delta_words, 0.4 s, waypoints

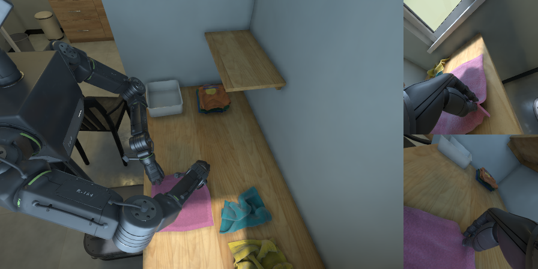R -1 821 423, 0 100 0, 22 0 98, 0, tips 13 30 105, 18 44 106, 3 43 106, -10 38 102, -24 40 92. L -195 821 379, 0 100 0, -53 0 85, 0, tips 10 -33 104, 19 -42 106, 1 -42 105, -10 -38 102, -23 -40 92. Base. Camera 864, 1 78 62, 100 -2 0

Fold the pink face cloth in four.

R left 4 away 65 cw 1 close 1t505538478i497477488m501487493r500500500l500500500 L left 5 away 64 tipaway 0 open 1t508465480i496522488m503509495r500500500l500500500 B500500500
